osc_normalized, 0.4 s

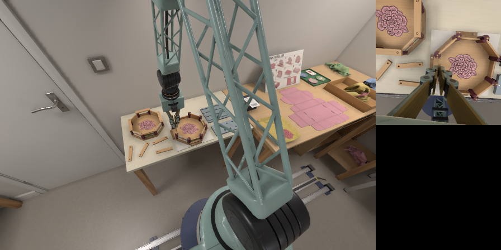R 610 57 117, 0 -1 -100, -7 -100 1, 5. Camera 51 183 807, 59 -23 -78, -36 -93 0

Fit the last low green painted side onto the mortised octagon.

[-0.003, 0.014, -0.074, -0.004, -0.003, 0.073, 1.00]
